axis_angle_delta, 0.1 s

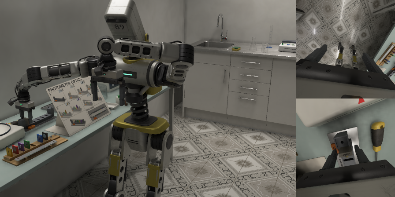R 116 -693 858, 0 0 -100, -2 -100 0, 54. L 449 126 1216, 0 0 -100, 0 -100 0, 110. Base. Camera 1479 832 1639, -84 -44 -32, -46 89 0

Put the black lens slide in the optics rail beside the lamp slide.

right position: 0.0 0.1 2.5
left position: 0.0 0.0 0.0
base: 0.0 0.0 0.0
